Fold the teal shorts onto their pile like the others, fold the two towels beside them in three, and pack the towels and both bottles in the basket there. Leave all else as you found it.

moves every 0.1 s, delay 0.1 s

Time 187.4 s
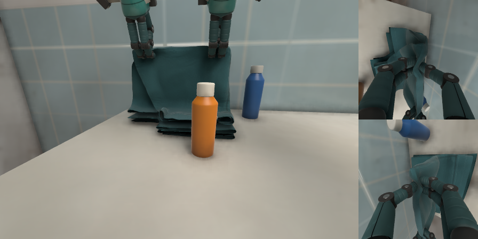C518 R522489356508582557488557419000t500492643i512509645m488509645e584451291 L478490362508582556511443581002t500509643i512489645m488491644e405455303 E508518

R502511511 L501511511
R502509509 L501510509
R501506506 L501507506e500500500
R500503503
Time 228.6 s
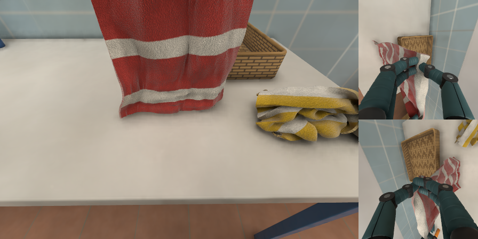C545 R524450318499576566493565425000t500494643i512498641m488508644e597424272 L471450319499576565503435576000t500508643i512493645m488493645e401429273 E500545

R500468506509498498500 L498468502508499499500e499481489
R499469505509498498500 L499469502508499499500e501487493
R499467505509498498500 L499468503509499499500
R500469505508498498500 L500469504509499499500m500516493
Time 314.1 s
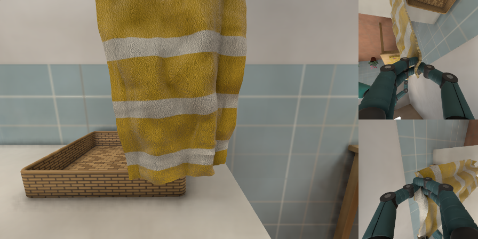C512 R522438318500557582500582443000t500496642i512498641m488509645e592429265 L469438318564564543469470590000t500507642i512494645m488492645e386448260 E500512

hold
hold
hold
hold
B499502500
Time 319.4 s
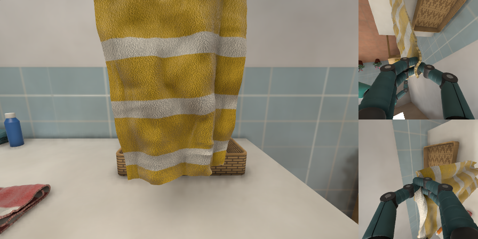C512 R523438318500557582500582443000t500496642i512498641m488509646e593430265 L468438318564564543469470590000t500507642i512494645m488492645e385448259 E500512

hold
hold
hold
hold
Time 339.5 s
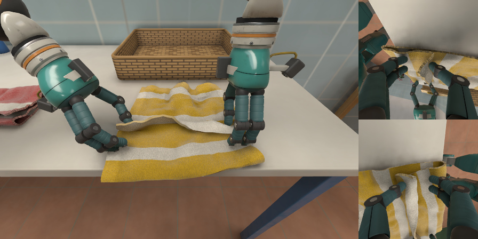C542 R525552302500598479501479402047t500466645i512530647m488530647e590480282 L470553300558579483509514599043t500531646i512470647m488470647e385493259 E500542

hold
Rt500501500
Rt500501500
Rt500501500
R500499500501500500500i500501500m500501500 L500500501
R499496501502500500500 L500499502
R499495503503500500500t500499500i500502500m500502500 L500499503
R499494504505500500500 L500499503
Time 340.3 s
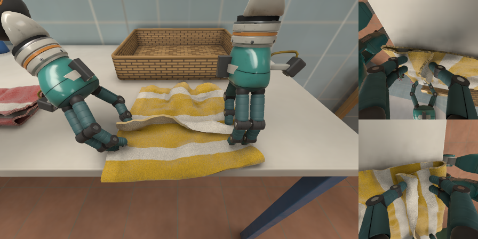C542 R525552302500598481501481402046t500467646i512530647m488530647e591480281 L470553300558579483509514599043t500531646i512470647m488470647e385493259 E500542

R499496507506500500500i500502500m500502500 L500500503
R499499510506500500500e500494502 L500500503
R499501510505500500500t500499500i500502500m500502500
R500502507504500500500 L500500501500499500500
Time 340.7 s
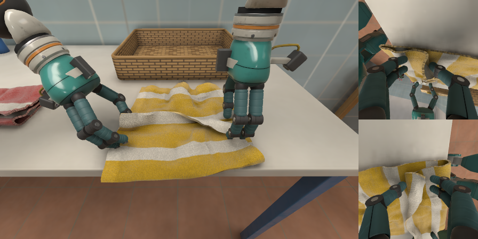C542 R524550305500599490501490401049t500466646i512532647m488532646e591477282 L470553302558579483509514599043t500531646i512470647m488470647e386493260 E500542

R500504504 L500499501502498500500
R500508501501500500500 L500500501503498501500
R500509500 L500501500503498501500
R500508500 L500500500503498500500
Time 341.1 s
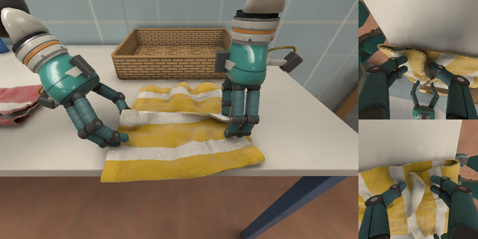C542 R524553307500600493501493400050t500466646i512533647m488533646e591478282 L470553302558580487507511599043t500531646i512470647m488470647e384493259 E500542

R500505500 L500500500502498500500
hold
hold
hold
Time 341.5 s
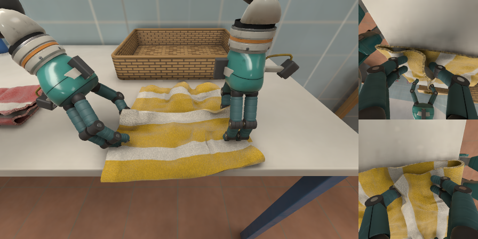C542 R524554307500600493501493400050t500466646i512533647m488533646e590479282 L470553302558581490505509599043t500531646i512470647m488470647e384493258 E500542

hold
Rt500501500 Lt500499500i500501500
Rt500506499i500496500m500496500 Lt500496499i500504499m500503499
Rt500511498i500492499m500492499 Lt500498500i500502500m500502500
Rt500514497i500489498m500490498 Lt500496499i500503499m500503499
Rt500513497i500489498m500489498 Lt500498500i500502500m500503500
Lt500496500i500503500m500502500
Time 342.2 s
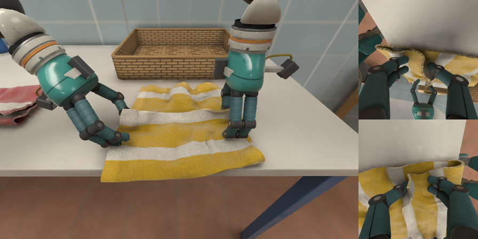C542 R524554307500600493501493400030t500478644i512525645m488525645e590479282 L470553302558581490505509599037t500527645i512473646m488473646e384493258 E500542

Rt500502500i500496500m500496500 Lt500499500i500501500
Rt500499502m500499501 Lt500496500i500503500m500502500
R500501500t500498502i500500501 Lt500499500m500503500
Rt500497502i500501501m500501501 Lt500497500m500502500
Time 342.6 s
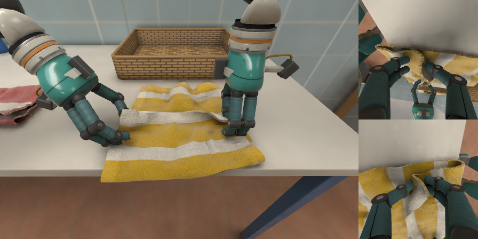C542 R524554307500600493501493400022t500481644i512520645m488520645e590479282 L470553302558581490505509599031t500524645i512476646m488475646e384493258 E500542

Rt500495501i500504501m500503501 Lt500500501m500502500
Rt500494501i500505501m500504501 Lt500497500i500502500
Rt500495501m500504501 Lt500501500i500500501
hold
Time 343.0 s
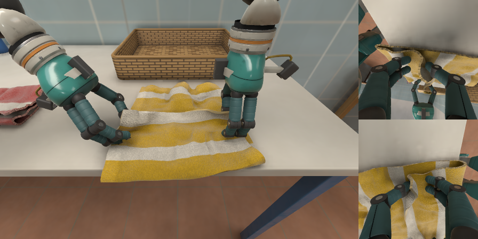C542 R524554307500600493501493400030t500476645i512523646m488523646e590479282 L471553302558581490505509599028t500522646i512478646m488477646e384493258 E500542

Rt500500501i500500501m500499500 Lt500499500i500502500m500503501
Rt500505499i500497499m500496499 Lt500496499i500503499m500501500
Rt500509497i500493498m500493498 Lt500498500m500502500
Rt500511497i500492498m500492498 Lt500497499i500504499m500503499
Rt500509497i500493498m500493498 Lt500493498i500506499m500506499
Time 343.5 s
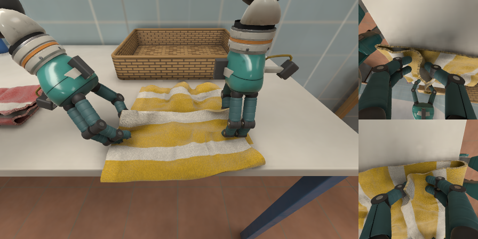C542 R524554307500600493501493400025t500479645i512522646m488521646e590479282 L471553302558581490505509599025t500521645i512480646m488479646e384493258 E500542

Rt500510497i500491498m500491498 Lt500499500i500500501m500501500
Rm500494499 Lt500494499i500504499m500504499
Rt500492503i500505502m500505502 Lt500502502i500499501m500500501
Rt500491504i500506503m500506503 Lt500498500i500503500m500502500
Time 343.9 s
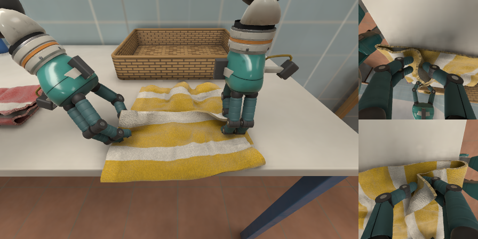C542 R524554307500600493501493400004t500490641i512512644m488512644e590479282 L471553302558581490505509599018t500517644i512483646m488482646e384493258 E500542

Rt500496503i500503502m500503502 Lt500500501i500501501m500501501
Rt500505499i500496499m500497499 Lt500496499i500503499m500503499
Rt500510497i500493498m500493498 Lt500490497i500507498m500507498
Rt500510497i500492498m500492498 Lt500499500i500501500m500501500
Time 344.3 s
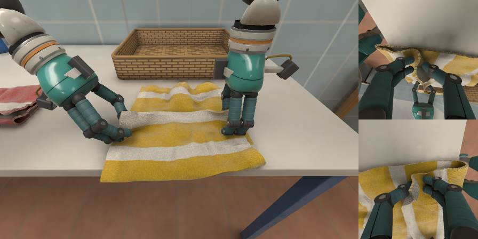C542 R524554307500600493501493400011t500486644i512515645m488515645e590479282 L470553302558581490505509599013t500515645i512485646m488485646e384493258 E500542

Rt500511495i500491497m500490497 Lt500496499i500504499m500503499
Rt500511495i500490497m500490497 Lt500501502i500502501m500502501
Rt500513494i500489496m500489496 Li500502501m500502501
Rt500512494m500491496 Lt500502501i500498501m500499501
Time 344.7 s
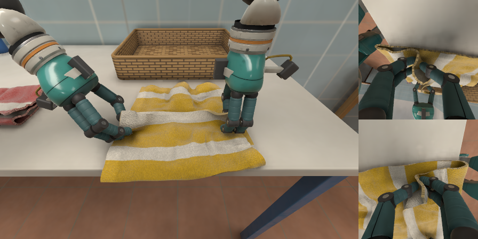C542 R524554307500600493501493400000t500493642i512510644m488508644e590479282 L470553302558581490505509599005t500511644i512489646m488488645e384493258 E500542

Rt500511495m500491497 Lt500492497i500506498m500505498
Rt500514493i500488495m500489495 Lt500484493i500512495m500511496
Rt500517491i500485494m500486494 Lt500477487i500518491m500517492
Rt500518490i500484493m500485493 Lt500478487i500517492m500517492
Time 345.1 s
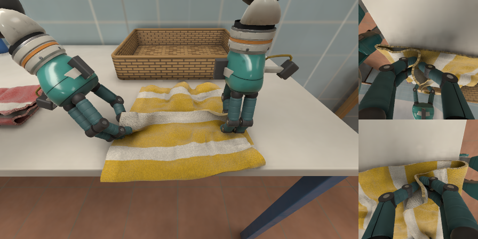C542 R524554307500600493501493400000t500494642i512509645m488508644e590479282 L470553302558581490505509599000t500508644i512492645m488490645e384493258 E500542

Rt500518490 Li500517492m500518492
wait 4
R500497497 L499498498501500500500
R500494495501500500500 L499495496
R500490492 L500492493501499499500
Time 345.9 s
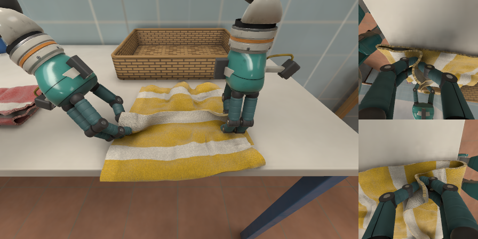C542 R524553306500600493501493400000t500494642i512509645m488508644e591479282 L470551301558581491505508600000t500508644i512493645m488490646e383492257 E500542

R500489489501500500500 L500490491502499499500
R500488488 L499490490502499499500
R500488488501500500500 L500490489501499499500
R500489488 L500490489501498499500
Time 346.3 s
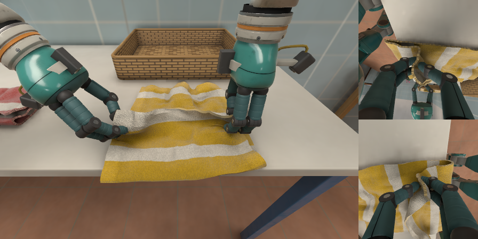C542 R525548301500600495501495400000t500494642i512509645m488508644e594476281 L470547297560580494503505600000t500508644i512493645m488490646e379490254 E500542

R501489488501500500500 L500490489502499500500
R500489487 L499491489502499500500
R500490487501500500500 L500491489502499499500
R500490487 L500490489501499499500
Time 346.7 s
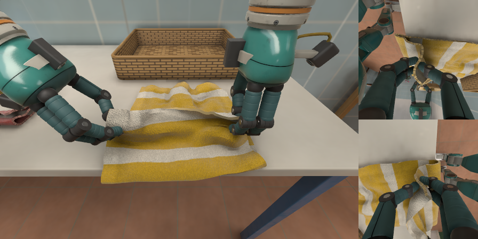C542 R525543295500600497501497400000t500494642i512509645m488508644e596474280 L470543293560580498501502600000t500508644i512493645m488490646e376487251 E500542

R500489487501500500500 L500490489
R500489486 L499490488500499499500
R500490486501500500500 L500491487501499499500
R500491486 L500491487
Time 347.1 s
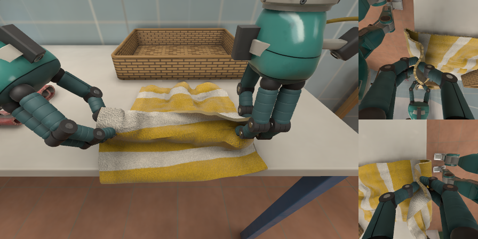C542 R525539290500600498501498400000t500494642i512509645m488508644e598471279 L470538287561579499500501600000t500508644i512493645m488490646e373484248 E500542

R500491485501500500500 L500491487
R500493485 L499493487501499499500
R500494485 L500495487
R500495485 L500496486
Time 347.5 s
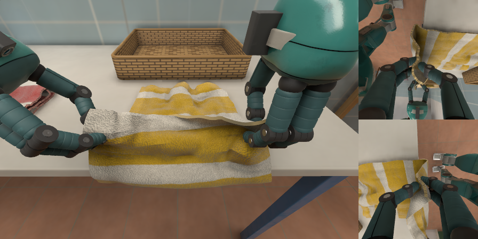C542 R525536283500600500501500400000t500494642i512509645m488508644e599470279 L470535282562579501499500600000t500508644i512493645m488490646e370481245 E500542

R500497485 L500496486
R500498484 L500497486
R501498483 L500498485
R501498486 L500499487
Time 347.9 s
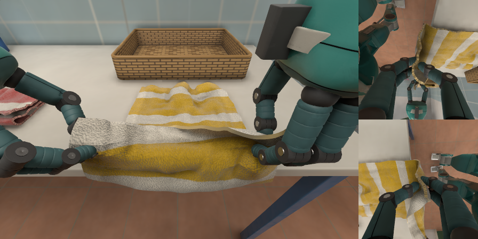C542 R525534277500600500501500400000t500494642i512509645m488508644e599470279 L471534276562579501499500600000t500508644i512493645m488490646e369480243 E500542

R500499490 L499500491
L500500496
L500500499
hold
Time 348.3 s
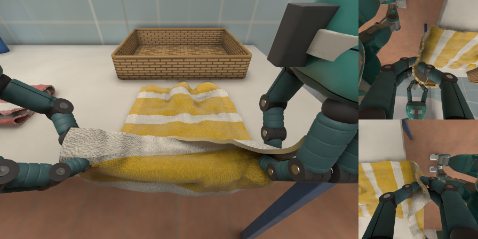C542 R526534273500600500501500400000t500494642i512509645m488508644e599470279 L471534273562579501499500600000t500508644i512493645m488490646e368479241 E500542

hold
R500500500501500501500
hold
hold
R500500500
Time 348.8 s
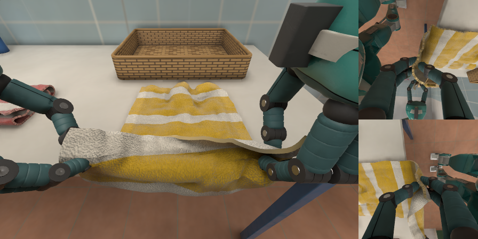C542 R526534273499600500501500400000t500494642i512509645m488508644e600470279 L471534273562579501499500600000t500508644i512493645m488490646e368479241 E500542

R500501501 L500501501
R500503504 L500502504e501498503
R500505508499499500500 L500504507
R500507511 L500507511499501500500
R500508513499500500500 L501508512
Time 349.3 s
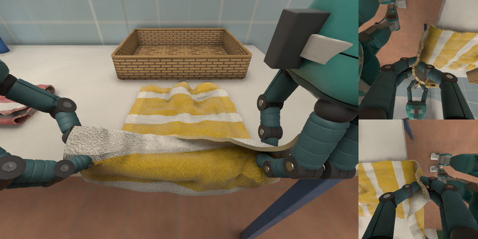C542 R526535275499600500502500400000t500494642i512509645m488508644e600470279 L471535275562579501499500600000t500508644i512493645m488490646e368479242 E500542

R500508513499500500500 L501508512499501500500
R500509513498500500500 L500509512499501501500
R500509512 L500509512498501501500
R501510512498500500500 L500509512498501500500
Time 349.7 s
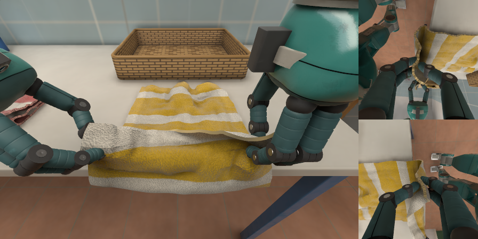C542 R525539282499600497501497400000t500494642i512509645m488508644e599473279 L471539280561579498501502600000t500508644i512493645m488490646e371483246 E500542

R501510512498500500500 L500510512498501500500
R500510512498500500500 L500511511498502501500
R500510512498500500500 L500510512
R500511512498500500500 L500510512499501501500
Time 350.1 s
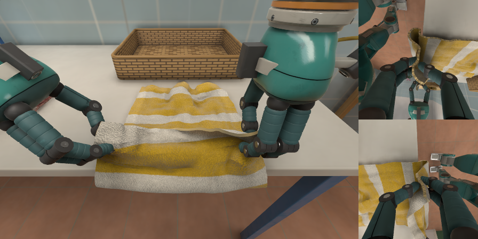C542 R525544287500600494502494400000t500494642i512509645m488508644e598475279 L471543285561579494503506600000t500508644i512493645m488490646e374487249 E500542

R500511511498500500500 L501510512498502501500
R500510511498500500500 L501510512498502501500
R500510512498500500500 L500509511498501501500
R500510512498500500500 L500509511
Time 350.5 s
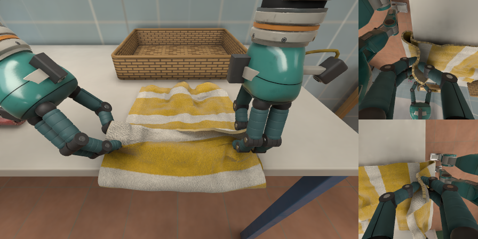C542 R525548292499600490502490400000t500494642i512509645m488508644e596478279 L471548291560580490505508599000t500508644i512493645m488490646e378490253 E500542

R501509512498500500500 L500509511499501501500
R501508511e495500502 L500508510499501501500
R500507508499500500500 L500506508499501501500
R500504505 L500503505
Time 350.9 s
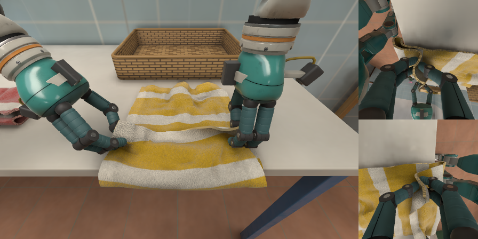C542 R525552296500599488502488401000t500494642i512509645m488508644e595479280 L471551295559580488506510599000t500508644i512493645m488490646e380491255 E500542

R500502502
hold
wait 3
Rt500513493i500488495m500489495 L500501500t500480489i500514493m500516493
Rt500508496i500492497m500493497 Lt500490495i500507497m500509496
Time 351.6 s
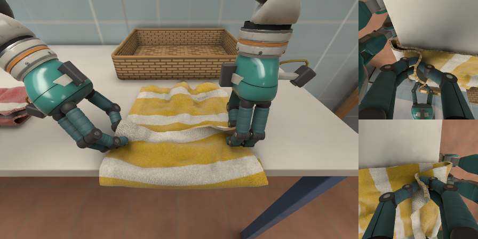C542 R525553297499599487502487401000t500494642i512509645m488508644e594479280 L471552296558580487507511599000t500508644i512493645m488490646e381492256 E500542

Rt500507497i500493498m500494498 Lt500504500i500496501m500498500
Rt500501500i500498499m500499500 Lt500508502i500492502m500495501
Rt500493502i500504501m500505501 Lt500509502i500491502m500494501
Rt500490503i500506502m500507502 Li500494501
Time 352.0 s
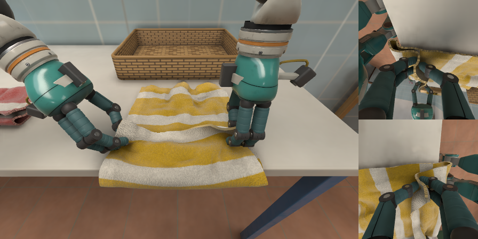C542 R525553297499599487502487401000t500493643i512510645m488508645e594479280 L471552296558580487507511599008t500513645i512488646m488487646e382492256 E500542

Rt500490503i500506502m500508502 Lt500502500i500498500m500498500
Rt500495501i500504501m500504501
Rt500495500i500505500m500506500 Lt500503500i500496500m500497500
Rm500504500 Li500496500
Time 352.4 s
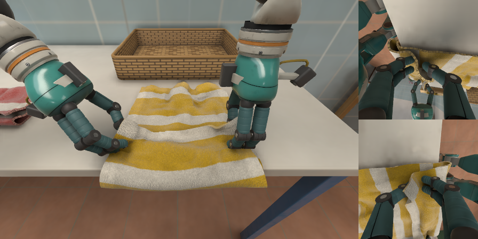C542 R525553297499599487502487401015t500483646i512515647m488515647e594479280 L471552296558580487507511599015t500517645i512485647m488484646e381492256 E500542

hold
hold
Rt500496500i500504500m500504500 Lt500504500i500496500m500495500
Rt500496500i500504500
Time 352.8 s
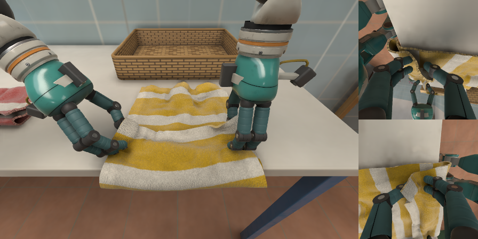C542 R525553297499599487502487401023t500479645i512519647m488519647e594479280 L471552296558580487507511599023t500521646i512480647m488481647e381492256 E500542

hold
hold
Rt500496500i500504500m500504500 Lt500504500i500496500m500496500
Rm500504500
hold
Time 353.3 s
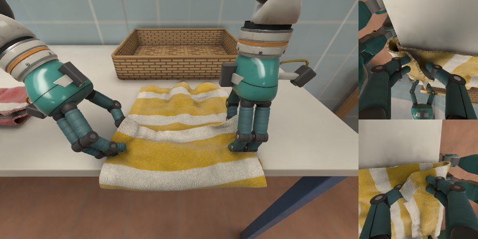C542 R525553297499599487502487401034t500474645i512525647m488525647e594479280 L471552296558580487507511599034t500526646i512475647m488475647e381492256 E500542

hold
Rt500496500i500505500m500504500 Lt500505500i500496500m500496500
Ri500504500 Lt500504500
hold
hold
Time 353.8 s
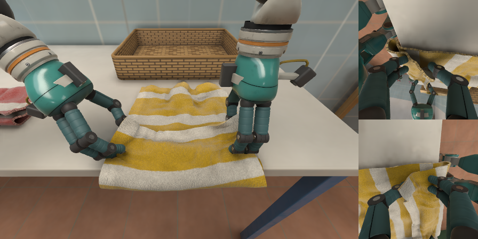C542 R525553297499599487502487401041t500470645i512529647m488528647e594479280 L471552296558580487507511599041t500530646i512472647m488471647e381492256 E500542

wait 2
R500499504501500500500 L500499504501499500500
R500498508503500500500 L500498508503498501500
R500496512506500500500 L500497512505497501500
R500495515507500499500 L499497514506496502500
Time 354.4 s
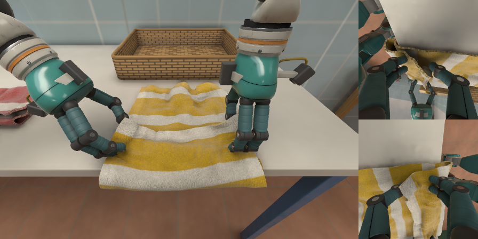C542 R525553299499599489502489401043t500469645i512530647m488529647e594479280 L471552298558581490505509599043t500531646i512470647m488470647e382492256 E500542

R500496516507500499500 L500496516506495502500
R500497517507500500500 L500496517506496503500
R501497517506500500500 L501497518505497503500
R501497518505500500500 L501497518504497504500
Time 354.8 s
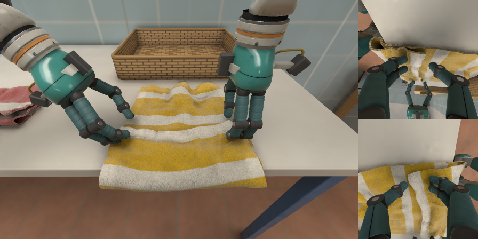C542 R525551306500600499501499400043t500469645i512530647m488529647e593477281 L470550305555583500499500600043t500531646i512470647m488470647e382490257 E500542

R500498517504500500500 L500498517503498504500
R500497516503500500500 L500497516503498505500
R499495514 L501495514501499509500
R499493514500500500500 L502492514499500513500
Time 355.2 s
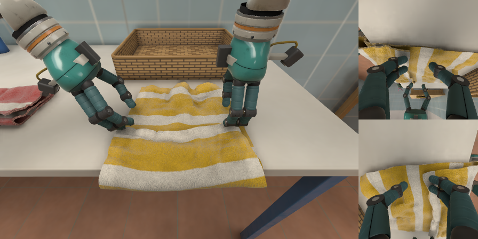C542 R525550315500600506501506400043t500469645i512530647m488529647e591476282 L470549313549587507496495600043t500531646i512470647m488470647e387488263 E500542

R500492513499500500500 L502490514499501515500
R501490512498500500500 L501489513499501516500
R501486511498500500500 L502486512498500516500
R500484510498500500500 L502484511498500516500
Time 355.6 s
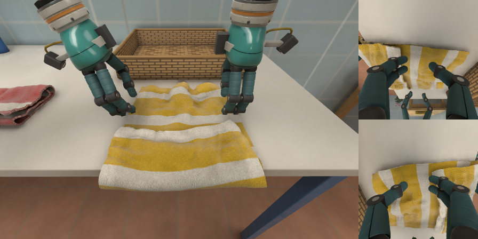C542 R525545320500600504501504400043t500469645i512530647m488529647e589473283 L470545319528596504497497600043t500531646i512470647m488470647e397481273 E500542

R500483509498500500500 L502483510498501516500
R500482508498500500500 L502482510498501515500
R500484506498500500500 L502484508499500512500
R500488504 L502489504499500509500
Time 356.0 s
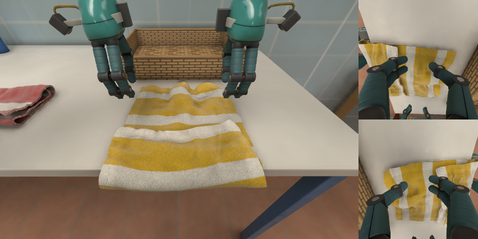C542 R525538324500600501501501400043t500469645i512530647m488529647e587470284 L471538323506600500499500600043t500531646i512470647m488470647e408474281 E500542

R499493502 L501495502
L500498501500500502500
hold
hold
